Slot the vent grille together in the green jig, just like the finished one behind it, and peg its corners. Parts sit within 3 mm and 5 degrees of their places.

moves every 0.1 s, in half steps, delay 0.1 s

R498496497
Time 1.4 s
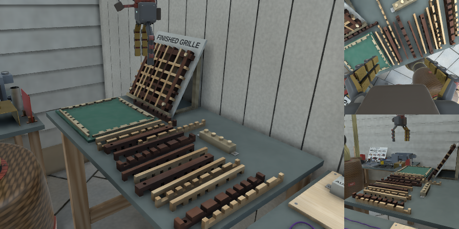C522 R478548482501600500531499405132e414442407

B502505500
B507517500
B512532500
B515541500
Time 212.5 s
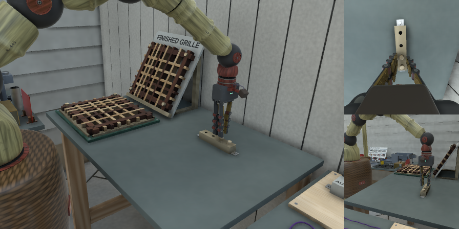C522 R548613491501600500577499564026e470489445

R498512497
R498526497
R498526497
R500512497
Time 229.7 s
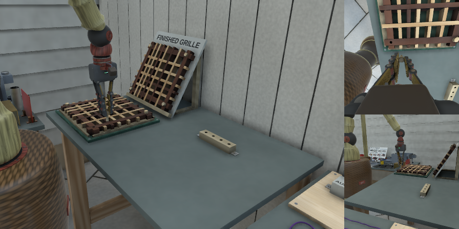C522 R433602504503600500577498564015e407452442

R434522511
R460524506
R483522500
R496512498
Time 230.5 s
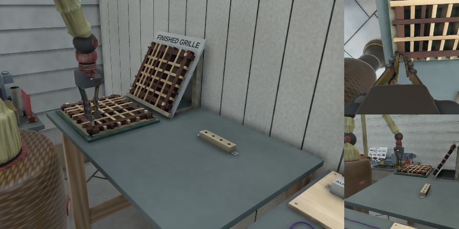C522 R423608506501600500577499564015e404454446

R500502500
R500504500
R499506498
R499510496
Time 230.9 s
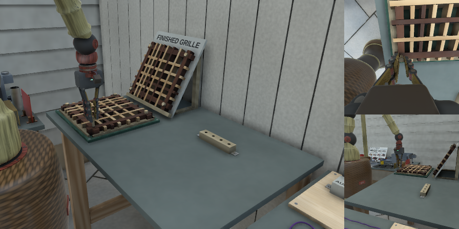C522 R424609506501600500577499564015e404455447

R499512496
R499514498
R499512498
R498508497
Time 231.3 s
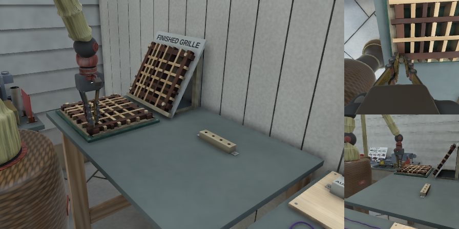C522 R424612506501600500577499564015e405457449

hold
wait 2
R499496498
hold
hold
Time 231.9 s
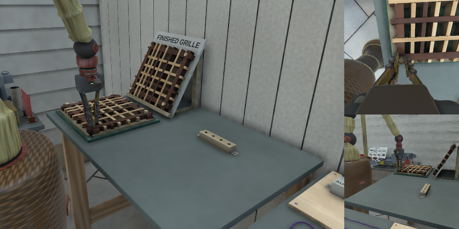C522 R424612506501600500577499564015e405457449

hold
R498496497500500500511
hold
hold
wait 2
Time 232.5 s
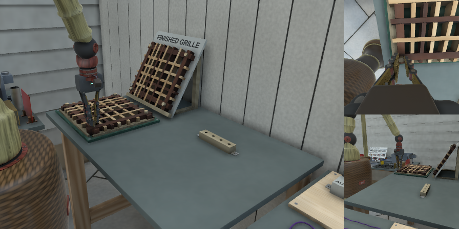C522 R423612506501600500577499564020e405457449

hold
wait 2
R500494497
R499482496
R498478497500500500474
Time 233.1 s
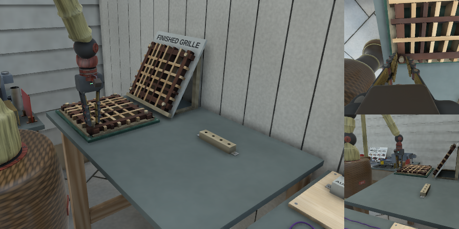C522 R424612506501600500577499564026e405456448

R498484497
hold
hold
hold
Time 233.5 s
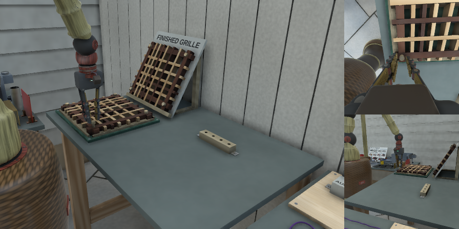C522 R423609506501600500577499564025e404455447

hold
hold
hold
hold
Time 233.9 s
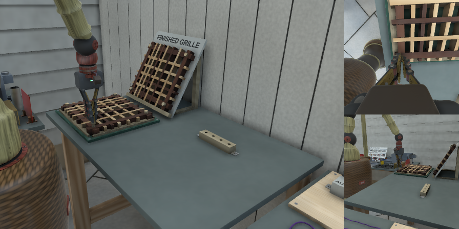C522 R423609506501600500577499564000e404455447

hold
R499500498
R499508498
R499514498
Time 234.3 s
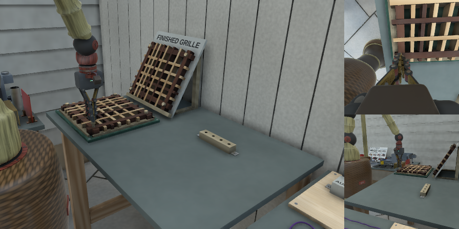C522 R423610506501600500577499564000e405456448

R499516498
R498516497
R499516496
R499516496
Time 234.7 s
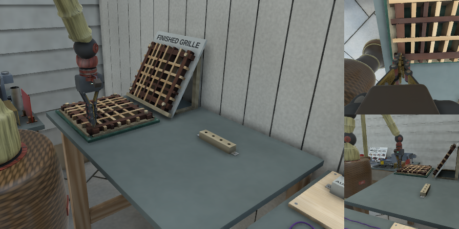C522 R423613506501600500577499564000e405458450

R498514497
R498512497
R498514497
R498516497
